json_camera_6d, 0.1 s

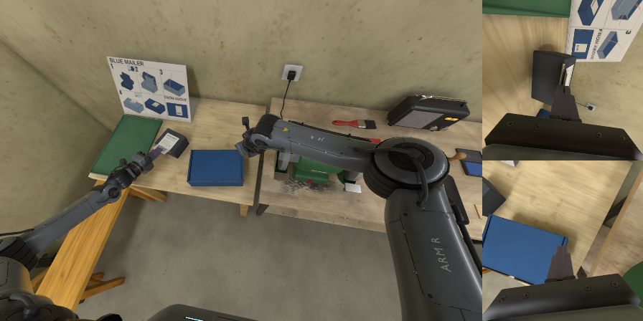R 12 -55 748, -19 4 98, 89 -42 19, 0. L -405 -48 840, 44 -61 66, 16 -67 -73, 0. Base. Camera 831, 0 -42 -91
{"right": {"position": [0.012, -0.055, 0.748], "rotation": [-0.415, -0.909, -0.044, 0.890, -0.416, 0.187], "gripper": 0.000}, "left": {"position": [-0.405, -0.048, 0.840], "rotation": [-0.881, -0.431, 0.196, 0.164, -0.665, -0.728], "gripper": 0.000}, "base": [0.000, 0.000, 0.000]}

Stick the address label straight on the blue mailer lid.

{"right": {"position": [0.012, -0.055, 0.748], "rotation": [-0.415, -0.909, -0.044, 0.890, -0.416, 0.188], "gripper": 0.000}, "left": {"position": [-0.404, -0.056, 0.825], "rotation": [-0.881, -0.431, 0.195, 0.165, -0.665, -0.728], "gripper": 0.000}, "base": [0.000, 0.000, 0.000]}
